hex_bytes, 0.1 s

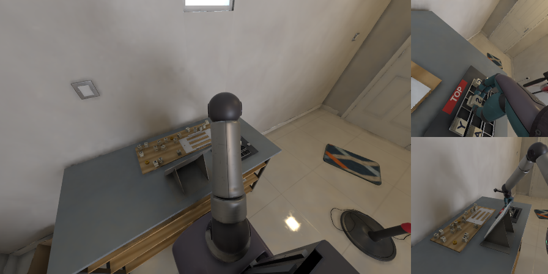R 181 691 652, 0 100 0, 86 0 51, 19, tips 14 29 124, 24 63 125, 6 64 125, -10 43 56, -22 42 51. Base. Head -31 44. Camera 1517, 0 70 71, 100 0 0

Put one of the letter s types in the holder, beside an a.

8067FD8237FB7EB81DF39800800800800800800800800800800800800800800800800800800800800
